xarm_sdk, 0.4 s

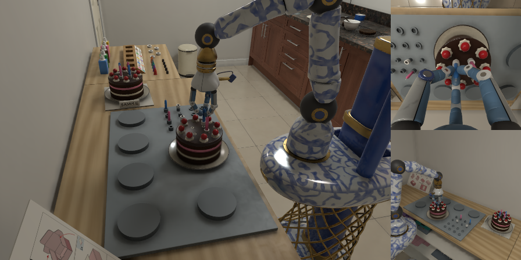R 415 -101 166, 0 0 -100, 49 87 1, 6, tips 0 -11 146, 10 6 146, -9 6 146. Base. Camera 631 716 645, -19 -82 -55, -98 21 2
arm.set_servo_cartesian([415.3, -100.9, 166.3, 179.7, 0.0, 150.8])
arm.set_gripper_position(35)
arm.move_thumb(0.0, -10.6, 145.8)
arm.move_index(9.7, 5.5, 146.1)
arm.move_middle(-9.3, 5.7, 146.2)
base.move(0.0, 0.0, 0.0)

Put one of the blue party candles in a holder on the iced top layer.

arm.set_servo_cartesian([415.3, -100.5, 154.1, 179.7, 0.1, 150.9])
arm.set_gripper_position(0)
arm.move_thumb(0.0, -5.8, 143.7)
arm.move_index(3.1, 3.0, 142.9)
arm.move_middle(-3.2, 1.7, 142.3)
base.move(0.0, 0.2, 0.0)
